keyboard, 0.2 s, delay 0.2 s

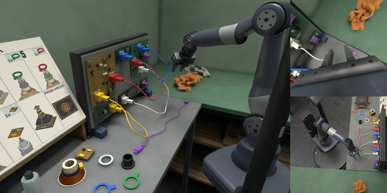R 177 341 1048, -18 80 58, 96 1 29, 37. Camera 552, 0 44 90, 100 0 0

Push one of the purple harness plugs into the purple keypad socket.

> d14 f32 s2 e8
